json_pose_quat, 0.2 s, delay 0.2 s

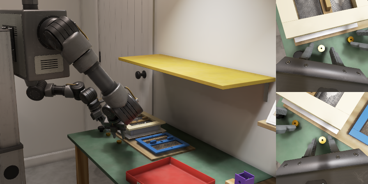R 454 -42 804, 38 29 -88, 61 -80 0, 38. L 467 91 811, 40 -26 -88, -55 -83 0, 54. Base. Camera -462 -1445 1456, 58 78 -24, 80 -60 0
{"right": {"position": [0.454, -0.042, 0.804], "rotation": [0.079, -0.918, -0.310, -0.234], "gripper": 0.038}, "left": {"position": [0.467, 0.091, 0.811], "rotation": [0.070, 0.928, -0.279, 0.237], "gripper": 0.054}, "base": [0.000, 0.000, 0.000]}

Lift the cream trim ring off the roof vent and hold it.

{"right": {"position": [0.461, -0.043, 0.856], "rotation": [0.043, -0.953, -0.186, -0.236]}, "left": {"position": [0.510, 0.101, 0.877], "rotation": [0.044, 0.955, -0.176, 0.234]}}
